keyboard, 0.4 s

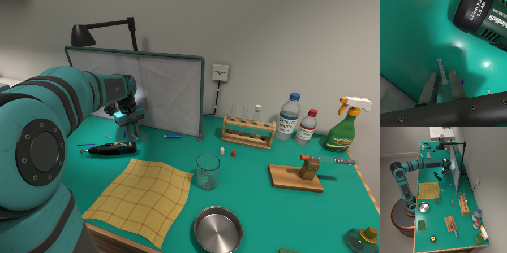R -253 489 672, 0 100 0, -74 0 -67, 22. Camera 1362, 0 56 83, 100 0 0

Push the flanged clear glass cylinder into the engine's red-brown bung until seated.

> d1 r4 x22
